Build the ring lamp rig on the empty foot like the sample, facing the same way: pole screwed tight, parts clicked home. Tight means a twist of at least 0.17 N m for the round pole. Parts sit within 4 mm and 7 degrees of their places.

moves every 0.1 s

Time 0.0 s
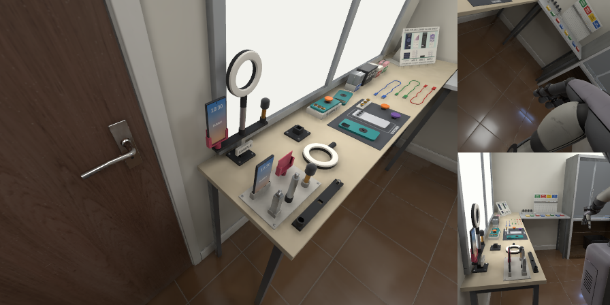C542 R634578278500600500580500561081t513490603i518589604m503590605r489590602e555513225 E553543

R499499500
hold
Ri501500500r500491501
Rm501500500r500464495
Ri502500500m502500500r502446473
Rr502456456
Rr502479460
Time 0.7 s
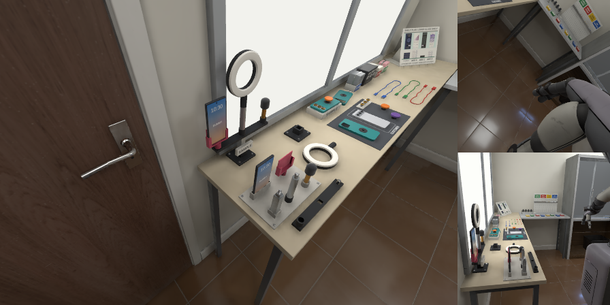C542 R634578277500600500580500561081t513490603i520589604m505590605r491537578e555513225 E553543

hold
hold
Rr500500497
R499500502
R497502508502498499500
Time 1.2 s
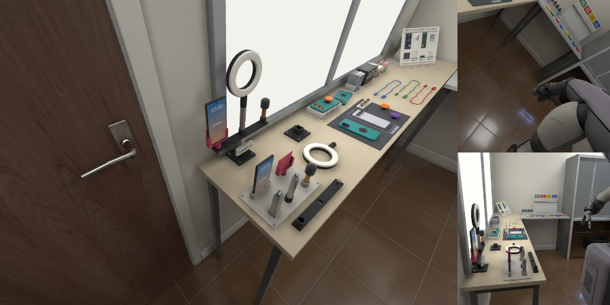C542 R634578278500600500580500561081t513489603i520589604m505590605r491533556e555513225 E553543

R494506518505496499500
R489510531509494498500
R484514544513492498500e510505501
R478515555516491497500e513507502
R473514562519491496500e516509501
